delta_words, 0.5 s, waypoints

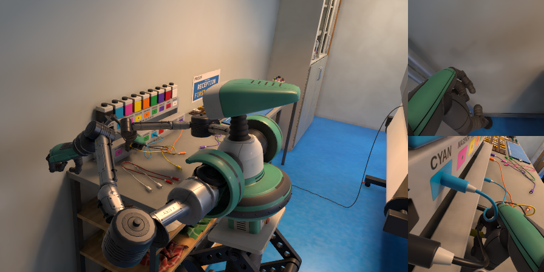R -297 717 1445, -28 94 21, 56 -1 83, 0, tips 14 39 105, 18 60 108, 6 45 63, -10 44 55, -22 42 50. L -384 530 884, -16 96 22, 98 18 -6, 13, tips 17 -27 107, 17 -67 108, 6 -44 74, -10 -40 66, -21 -39 60. Base. Camera 756, 4 39 92, 100 -9 0

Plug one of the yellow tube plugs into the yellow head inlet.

R left 7 away 2 ccw 1t508525481i506472480m500500500r500500500l500500500 L left 3 down 2 away 1 tipaway 0 open 1t500501500i500500500m500500500r500500499l501500499 B500500500
